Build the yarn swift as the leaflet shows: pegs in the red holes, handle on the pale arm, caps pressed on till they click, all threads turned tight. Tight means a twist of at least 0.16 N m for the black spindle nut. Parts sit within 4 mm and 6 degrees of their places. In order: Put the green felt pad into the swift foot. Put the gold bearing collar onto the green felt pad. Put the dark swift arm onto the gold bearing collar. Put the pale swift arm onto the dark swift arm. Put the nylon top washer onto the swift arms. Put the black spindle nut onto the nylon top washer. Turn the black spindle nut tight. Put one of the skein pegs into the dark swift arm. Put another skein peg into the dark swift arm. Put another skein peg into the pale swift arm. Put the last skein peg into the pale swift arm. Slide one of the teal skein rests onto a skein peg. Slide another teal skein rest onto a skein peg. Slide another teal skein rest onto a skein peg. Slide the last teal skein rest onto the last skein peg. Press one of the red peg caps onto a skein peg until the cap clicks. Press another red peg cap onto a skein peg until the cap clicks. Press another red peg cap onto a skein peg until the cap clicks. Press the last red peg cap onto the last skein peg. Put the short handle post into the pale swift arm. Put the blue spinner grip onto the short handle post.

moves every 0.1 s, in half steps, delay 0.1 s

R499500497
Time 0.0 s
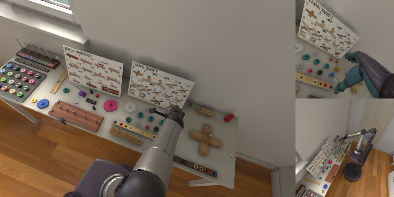C559 R549698331500600500545500589096t515488623i521606624m504606625r487607622l472604602e505593243

Rm500498500
Ri498500500m500481499r500489501l500498501
Ri496500500m500456485r500458494l502476507
R500498500i495500500m502444462r502436467l506446496
Rm502457456r503448447l507438468
Ri498500500m502481468r502476454l504461454
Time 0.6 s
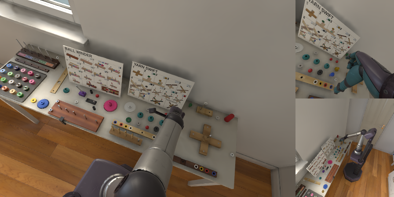C559 R549698331500600500545500589076t515488623i517605624m505554601r488551604l476565606e505593243

Rm501495486r501496475l502487462
Rm500499493r500500493l500501484
Rm500500495l501500495
Rr500500498 B498505503
Rl501500498 B494517510
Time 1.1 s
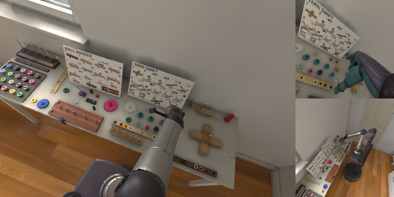C559 R549698331500600500545500590072t515488623i516605624m506544575r490540568l479539561e505593243

B489531520
Rl500500499 B484543527
B482548530
B483545528
B487536523
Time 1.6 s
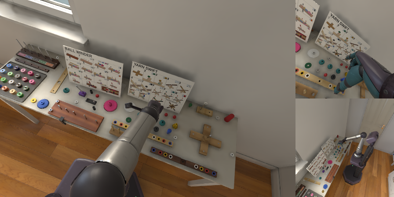C559 R518697339500600500537500593072t515488623i516605624m506544574r490540566l479539560e486593247

R506500497 B492522514
hold
hold
hold
hold
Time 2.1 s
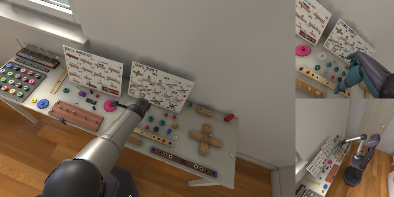C559 R507698340500600500534500594072t515488623i516605624m506544574r490540566l479539560e474593248

hold
hold
hold
hold
R496504502500492500500t500509501i499491501
R491508507500484500500t500512501i499489501
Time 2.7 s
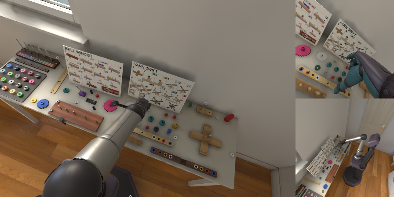C559 R507698340500600500533500594072t515488623i516605624m506544574r490540566l479539560e474593248

R487514513500472500500t500513501i500487501
R484518516500462500500t500510497i500487491
R481520521500454500500t500511491i500487486
R478522522502452501500t501513483i501489483
R477524523502450501500t501514492i500496502m500500499r500501499l500500499
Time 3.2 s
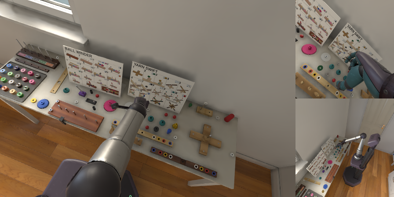C559 R504700343500600499515501599043t515506622i515583618m506544574r490540566l479539560e485596247

R477524523502450501500t499501497i500499497m501500500r500501500l501500500
R477526523500448500500t499501499i500498499m501500500
R477524523500448500500t500508496i502488491m500500498r500500499l500500499
R474526524500448500500t500500496i500500496m499500500r500500501l500501500
R474524524502448501500t500502500i500498499m499500500r500500499
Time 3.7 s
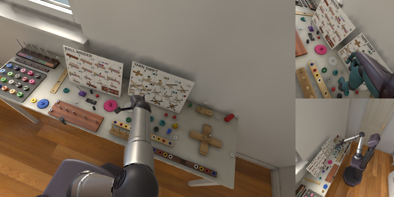C559 R500706348500600499480501598028t515516611i516576610m507544574r490541566l479539559e505605248

R475524522502450501500t500495498i499506500r500500501l500500501
R477526523502450501500t500498498m500500501
R477526523500450500500i500503499
R477528523500452500500
R480530518500460500500
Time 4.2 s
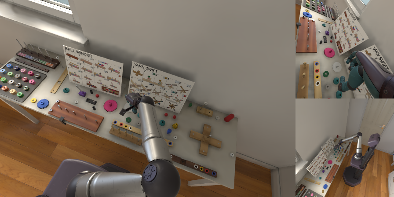C559 R495711353500600500447500585030t516516608i516578608m506544574r490540566l478539560e521619254

R486530512500470500500
R490522506500482500500
hold
hold
hold
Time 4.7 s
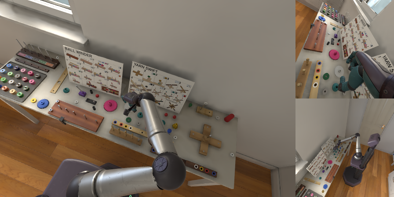C559 R492716356500600499431500573030t516516607i516578607m506544574r490540566l478539560e527627260

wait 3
R499498497
hold
hold
R499500497
R498508499e503514499
R498522499e503528499
R498538499e503544499
R499552497e502552501
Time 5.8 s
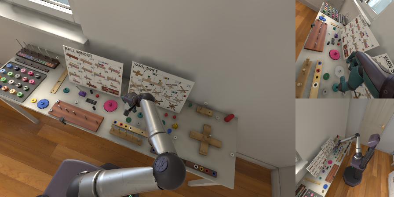C559 R492717356500600500431500573030t516516607i516578607m506544574r490540566l478539560e527629260

R499566497e502560504
R499568497e502562504
R498564499e501562503
R498558499e500560500
R498558499e500560500
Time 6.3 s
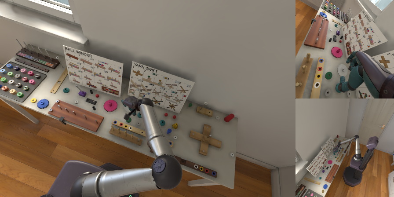C559 R492730356500600500431500573030t516516607i516578607m506544574r490540566l478539560e528640260

R499558497e500560500
R499558497e500560500
R499558497e500558500
R498556499e500558500
R498556499e500558500
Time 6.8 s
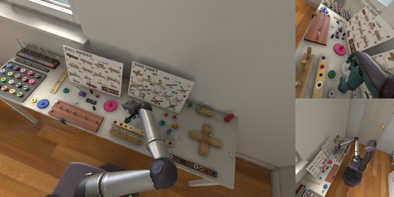C559 R492741356500600500431500573030t516516607i516578607m506544574r490540566l478539560e528652260

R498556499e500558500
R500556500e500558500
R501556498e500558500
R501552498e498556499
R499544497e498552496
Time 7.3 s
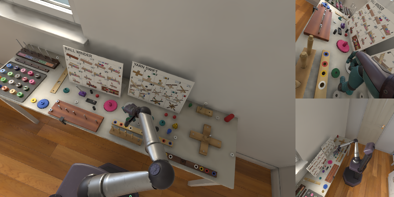C559 R492753356500600500431500572030t516516607i516578607m506544574r490540566l478539560e528664260

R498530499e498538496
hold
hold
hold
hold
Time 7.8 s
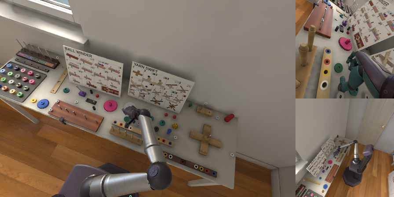C559 R492759356500600500431500572030t516516607i516578607m506544574r490540566l478539560e527671259

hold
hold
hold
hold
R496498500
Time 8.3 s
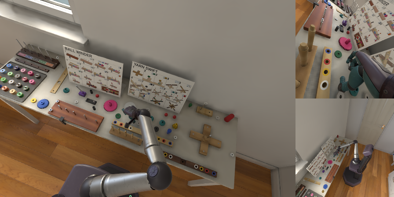C559 R492759356500600500431500573030t516516607i516578607m506544574r490540566l478539560e527671259

R479496504500496500500
R455494513500492500500
R426492524500484500500
R403492531500480500500
R407500531502482501500
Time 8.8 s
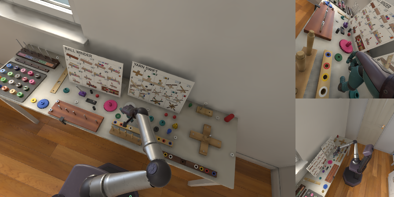C559 R487758358500600499428500570030t516516607i516578607m506544574r490540566l478539560e526670263

R425508525502486501500
R452510514
hold
hold
hold
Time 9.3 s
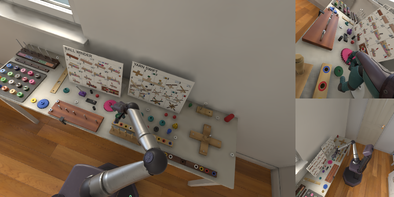C559 R473759363500600500422500563030t516516607i516578607m506544574r490540566l478539560e524670272

hold
R501514498
R501530498
R501546498
R501554498
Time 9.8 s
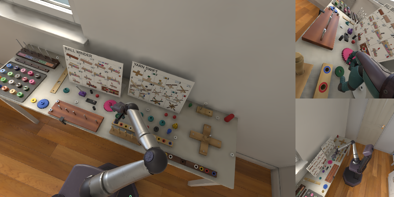C559 R473762363499600500422500563030t516516607i516578607m506544574r490540566l478539560e524671273

R500548500
R498540499
R498524499501500498500
hold
hold
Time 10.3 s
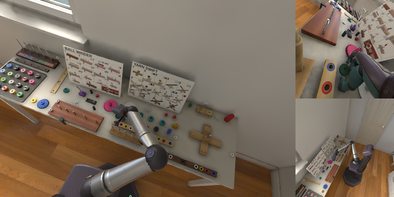C559 R473770363500600500422500563030t516516607i516578607m506544574r490540566l478539560e526675277

Rt501503499i501495500
Rt501504499i500495500
Rt501506499
Ri500496501
Ri500496501
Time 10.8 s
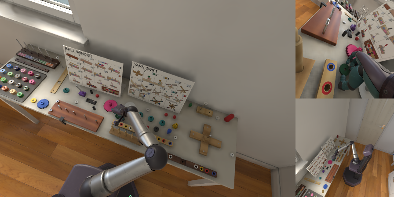C559 R473770363500600500422500563023t516520606i516574607m506544574r490540566l478539560e525675277

Rt500502500i500496501
Ri500498500
Rt500498500i500499500m500500499r500500499l500500499
Rm500500498r500500498l501500498
Rt501500500i500498500m500500497r500500497
Rt500501500l501500498
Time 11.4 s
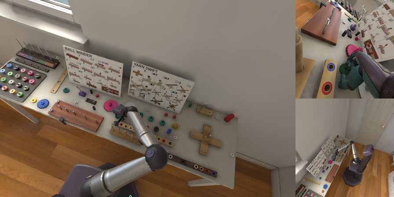C559 R473770363500600500422500563022t516521606i517571607m506544574r490540565l478539559e526675277

Rm500500498
hold
Rr500501499
hold
R501500498
R501492498
R501478498
R499454497i500498500
R501428498t500501500
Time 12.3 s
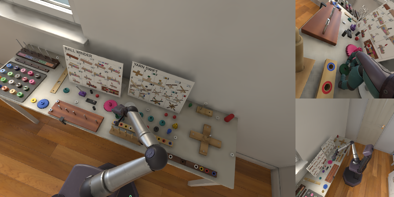C559 R473770363500600500422500563020t517522606i517570607m506544571r490541563l479539557e525675276

R509400496500502500500
R523382493500506500500
R555384486500516500500i500498500
R586402476500526500500
R615434470499536502500e494470413
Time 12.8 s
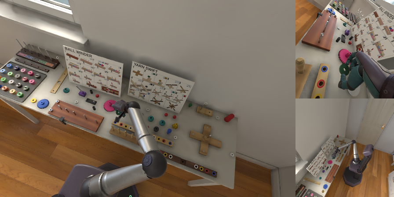C559 R477751362500600501424500565020t517522606i517570607m506544571r490541563l479539557e522666268

R633460467499542502500e499482416
R641478465500544500500e499488423
R645486463500546500500e497490431
R645490463500546500500e494492439
R647490464498546499500e494492448
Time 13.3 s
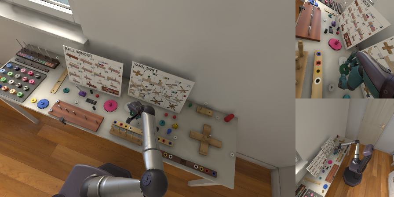C559 R502742356500600500445499584019t517522606i517569608m506544571r490541563l479539557e521662251

R647490464498546499500
R647490464498546499500
R648492462501546498500
R648492462501546498500
R648490462501546498500
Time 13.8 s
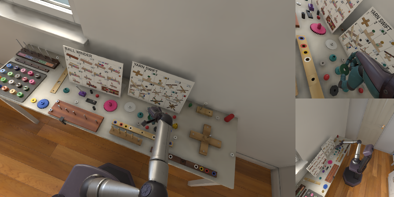C559 R531740349500600500474500597019t517522606i517569608m506544571r490541563l479539557e520661242

R645490463500546500500
R645490463500546500500
R645490463500546500500
R647490464499546497500
R647490464499546497500e515518514
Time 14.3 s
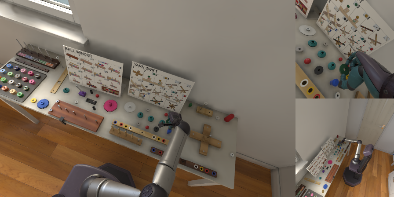C559 R561739342499600500506500600019t517522606i517569608m506544571r490541563l479539557e521662241

R645490463499546497500
R645490463501546498500
R645490463501546498500
R644490464499546497500
R646490465499546497500
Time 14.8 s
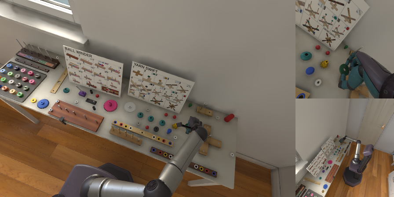C559 R591737334499600500537500593019t517522606i517569608m506544571r490541563l479539557e525666245

R644490464498546499500
R641492465500544500500
R636494466501542498500
R611502473499536497500
R582510479499526497500
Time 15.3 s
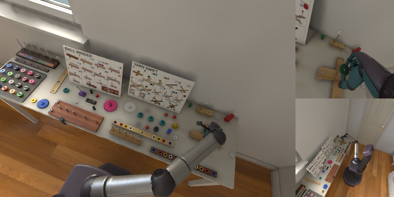C559 R620736328499600500563500577019t517522606i517569608m506544571r490541563l479539557e532677255

R547510488499516497500
R523506493
hold
hold
hold
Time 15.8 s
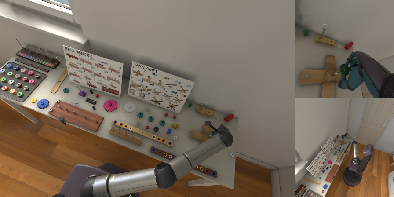C559 R631738325500600500572500569019t517522606i517569608m506544571r490541563l479539557e535684261

hold
R492504498
R485508498
R481514496
R480516498
R485524498
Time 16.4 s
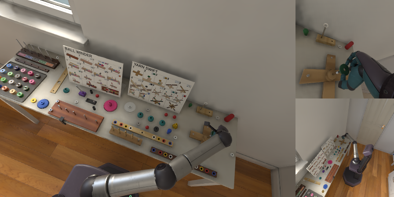C559 R629739325501600500572500569019t517522606i517569608m506544571r490541563l479539557e535683259

R489528498
R494528499e509508493
R497524498e509510496
R498520499e508510498
R498518499e505508499
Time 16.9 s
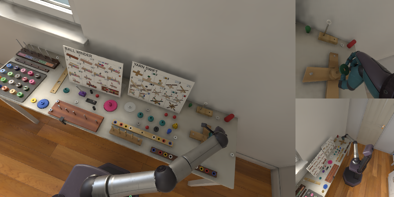C559 R628744325500600500572500569019t517522606i517569608m506544571r490541563l479539557e535682257

R498516499e504508500
R498518499e504508500
R498524499e504510500
R497534498e509512501
R497544498e510516499
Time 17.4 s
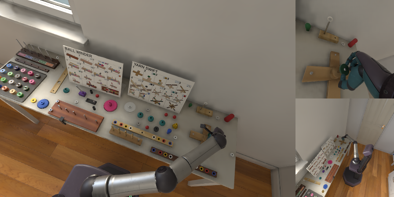C559 R628748324501600500572500569019t517522606i517569607m506544571r490541563l479539557e535683257

R497548501e511520497
R498536499
R498528499t500501500
hold
hold
